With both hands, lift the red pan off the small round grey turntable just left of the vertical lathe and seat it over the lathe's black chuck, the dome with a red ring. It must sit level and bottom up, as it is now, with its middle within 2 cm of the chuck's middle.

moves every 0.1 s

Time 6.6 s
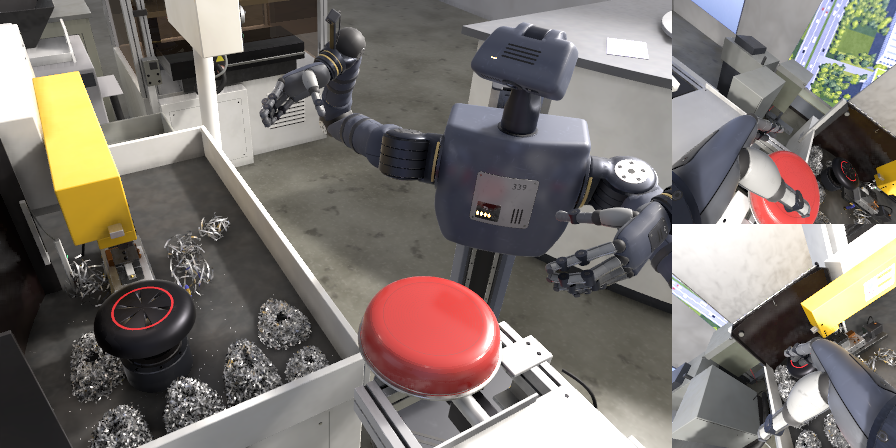C537 R476614497495543410401512511096t515488623i521606624m504606625r487607622l472604602e499658582 L577615396419543540538487592096t515512623i521394624m504394625r487393622l472396602e665662399

hold
R500497500 L500497500
R500491500e500491500 L500491500e500491500
R500483500e500483500 L500483500e500483500
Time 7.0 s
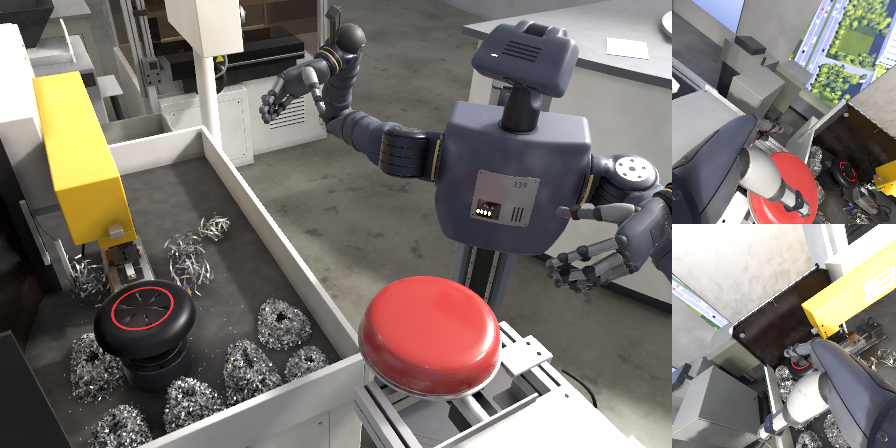C537 R476610497495543410401512511096t515488623i521606624m504606625r487607622l472604602e498656582 L577612396419543540538487592096t515512623i521394624m504394625r487393622l472396602e665660398

R500477500e500477500 L501477500e500477500
R500474501e499474500 L501474500e499475499
R501477500e499477500 L500476500e499476499
R500481500e500481500 L499481500e500480500
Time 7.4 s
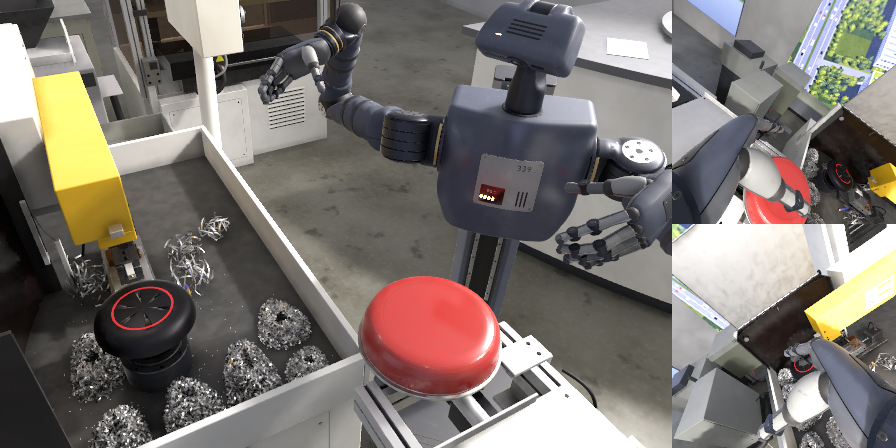C537 R476600497495543410401512511096t515488623i521606624m504606625r487607622l472604602e498646582 L577601396419543540538487592096t515512623i521394624m504394625r487393622l472396602e665650398

R500482500e500482500 L500482500e500482500
R500483500e500484500 L500483500e500484501
R500489500e502489500 L500489500e502488502
Le502496502
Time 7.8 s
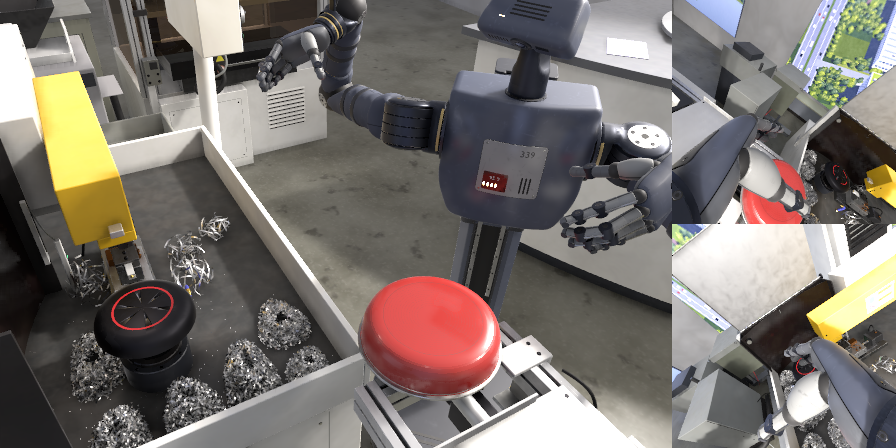C537 R476594497495543410401512511096t515488623i521606624m504606625r487607622l472604602e498639582 L577596396419543540538487592096t515512623i521394624m504394625r487393622l472396602e665643398

hold
hold
hold
hold
R496505499501499498500t500505501i500495501m500495500r500495500l500497502e490506494 L499502497501499499500
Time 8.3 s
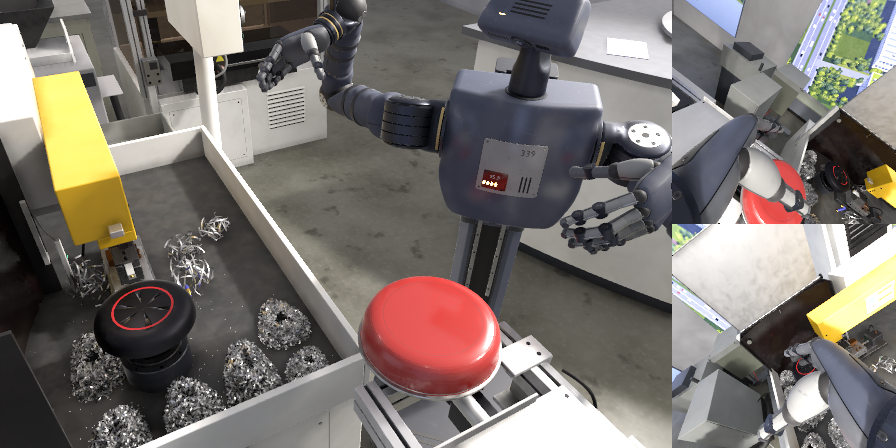C537 R476594497495543410401512511096t515488623i521606624m504606625r487607622l472604602e499639582 L577596396419543540538487592096t515512623i521394624m504394625r487393622l472396602e665643399

R491511497501498497500e484512488 L497505494503499499500
R486516494502496496500t500505501i500494501m500495500r500495500l500497502e489514490 L493507490505499498500
R482521492503496494500t500504500i500496500m500495500r500495500l500496502e497512495 L491510487506498498500
R480526490503495493500t500506501m500499500e502511497 L491512486507497497500
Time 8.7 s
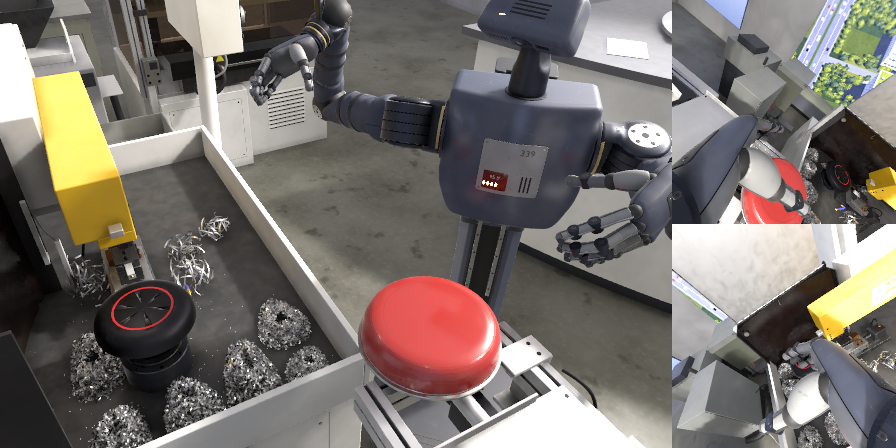C537 R470602495503546411402518506090t515494624i521598626m504600625r488600622l472600605e494645578 L574599391419542541536480591096t515512623i521394624m504394625r487393622l472396602e664644398

R478529489504494492500t500502500m500498500r500498500l500499501e500513497 L490514485508496496500
R476533486504493490500l500499500 L488517483509496496500
R475537481505493490500m500498500 L486519482510496496500
R477539478505493490500 L486520483511495496500
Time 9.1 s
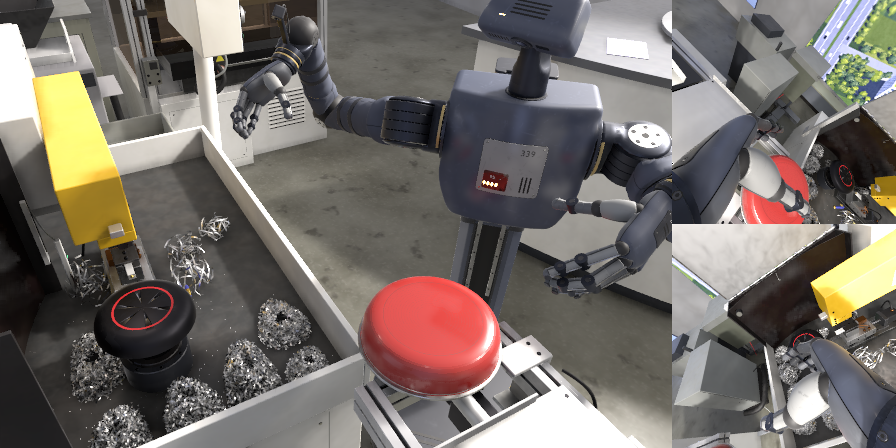C537 R460616489519549415405532497086t515497624i521597625m504598625r488598622l473595607e494649576 L569606384419541542529466589096t515512623i521394624m504394625r487393622l472396602e660644398

R480539476505493489500 L487521484511495496500
R484539474505493489500e488498493 L488521486510496496500
R487540471505493490500e486495492 L487521487510496496500
R491542469505492490500e486488494 L486522487510495496500
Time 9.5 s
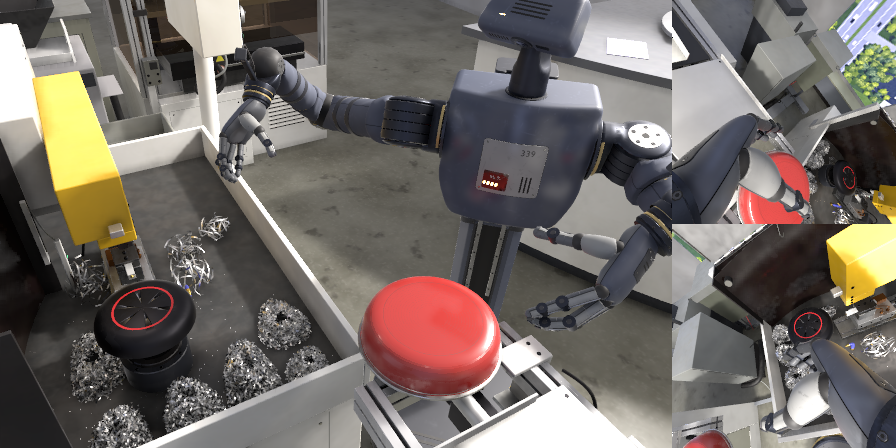C537 R454634477538550422413548489086t515497624i521597625m504597625r488598622l473594607e489648574 L563616378419539543521450584096t515512623i521394624m504394625r487393622l472396602e656646397

R496542469505492490500 L486522489510495495500
R503541469504493490500 L487522491510496495500
R509540469504493489500 L488522491510496496500
R515539470505493489500e481492485 L488523492511496496500
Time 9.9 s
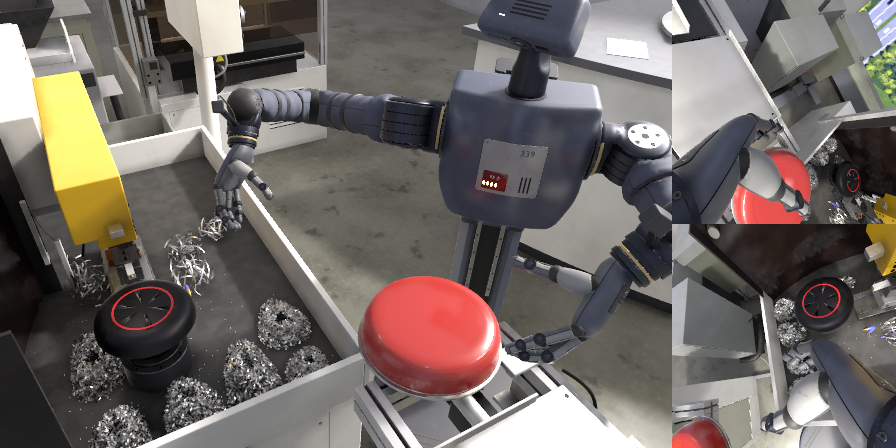C537 R455653464555547431424562482086t515497624i521597625m504597625r488598622l473594607e482643570 L557626373419538544511436576096t515512623i521394624m504394625r487393622l472396602e652648397

R520537471505493490500e481494483 L488522493511496496500
R526533473505493490500e482493483 L487522494510495496500
R530529476505493490500e483491484 L487522495510495496500
R535525480505492490500e484491484 L487523497510496495500
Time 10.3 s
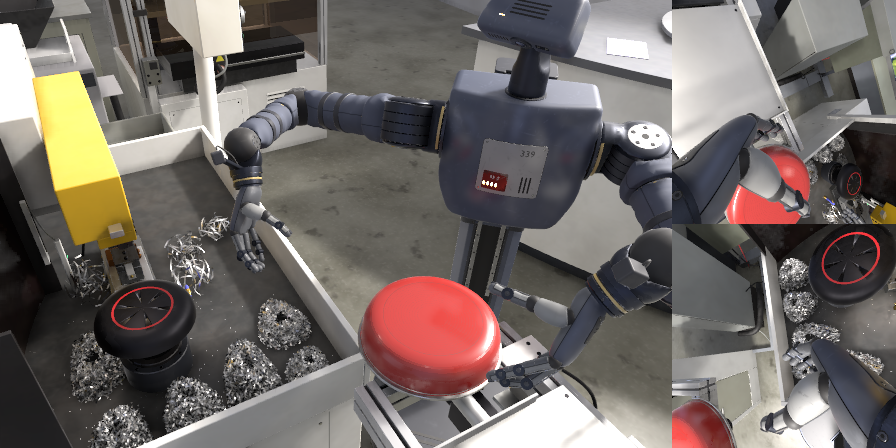C537 R466668452570542442437575479086t515497624i521597625m504597625r488598622l473594607e474639562 L551636371418536545502424565096t515512623i521394624m504394625r487393622l472396602e646649397

R539522482505492489500e484492482 L488522497510496495500
R541517484505492489500e484491481 L488522498510496496500
R543512486504492490500e485491480 L488522498510496496500
R544507488504493490500e487493482 L488520499510496496500
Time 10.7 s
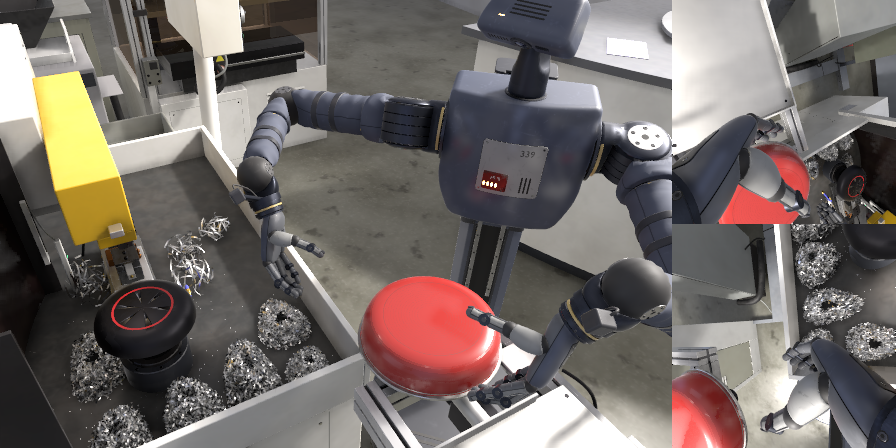C537 R485676445583533454453586478086t515497624i521597625m504597625r488598622l473594607e467636553 L545646370418534546493415551096t515512623i521394624m504394625r487393622l472396602e641651398

R543504491504494490500 L489518500509496496500
R539501493504494492500 L490516500508496497500
R535498495503494493500 L492514500507497497500
R529496496503495494500 L493512501506498497500
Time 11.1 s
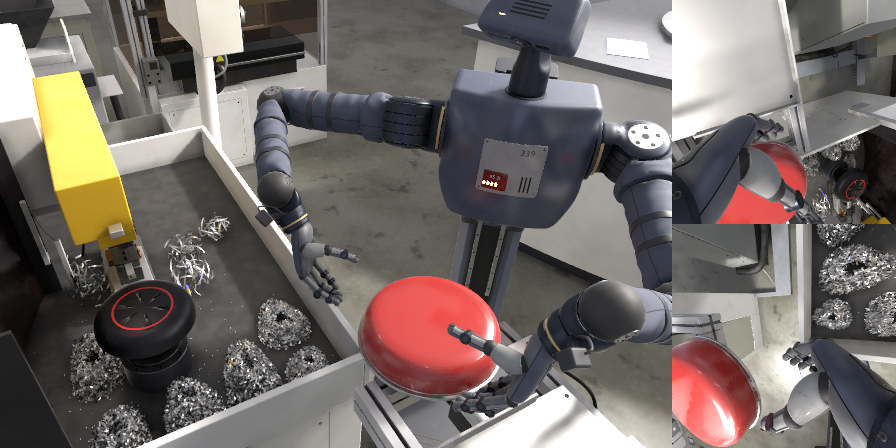C537 R503676442590524464467592479086t515497624i521597625m504597625r488598622l473594607e462632545 L541653370417533546486409539096t515512623i521394624m504394625r487393622l472396602e636652399

R525496497502496495500 L494510501505498498500
R519497498501497496500 L495507501504498499500e498498499
R514497499501498497500 L497505501503498499500e501496498
R508498500 L499503500e501498499
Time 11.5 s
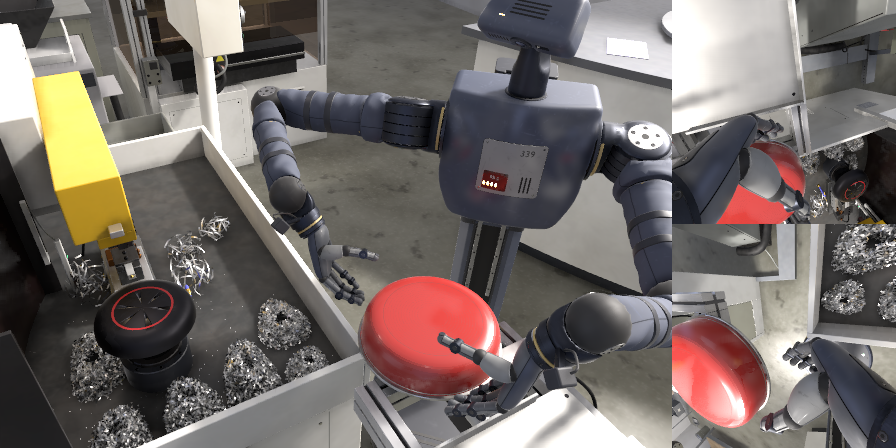C537 R512674441593519469474595480086t515497624i521597625m504597625r488598622l473594607e459630540 L538657370417532545483407533096t515512623i521394624m504394625r487393622l472396602e635652398

Le500498499
R500500500
hold
L500500502
